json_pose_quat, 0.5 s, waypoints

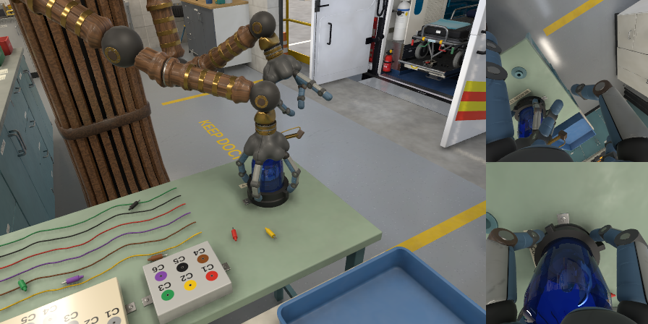R 664 248 45, 0 0 -100, 48 -88 0, 123, tips 0 -71 179, 71 0 179, -1 71 178, -71 -1 179. L 565 461 197, 36 17 -92, -14 98 12, 30, tips 0 24 179, 146 0 158, 0 -25 179, -146 0 157. Camera 1331 -292 667, -70 48 -53, 60 80 -7
{"right": {"position": [0.664, 0.248, 0.045], "rotation": [0.000, 0.969, 0.245, -0.002], "gripper": 0.123, "thumb": [0.000, -0.071, 0.179], "index": [0.071, 0.000, 0.179], "middle": [-0.001, 0.071, 0.178], "ring": [-0.071, -0.001, 0.179]}, "left": {"position": [0.565, 0.461, 0.197], "rotation": [0.190, -0.055, 0.978, 0.074], "gripper": 0.030, "thumb": [0.000, 0.024, 0.179], "index": [0.146, 0.000, 0.158], "middle": [0.000, -0.025, 0.179], "ring": [-0.146, 0.000, 0.157]}}

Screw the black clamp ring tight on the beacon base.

{"right": {"position": [0.665, 0.247, 0.043], "rotation": [0.001, 1.000, -0.030, -0.001], "gripper": 0.108, "thumb": [0.000, -0.062, 0.178], "index": [0.058, 0.001, 0.178], "middle": [0.002, 0.059, 0.177], "ring": [-0.058, 0.002, 0.178]}, "left": {"rotation": [0.190, -0.051, 0.978, 0.073], "gripper": 0.029, "thumb": [0.000, 0.023, 0.178], "middle": [0.000, -0.024, 0.178], "ring": [-0.147, 0.000, 0.157]}}
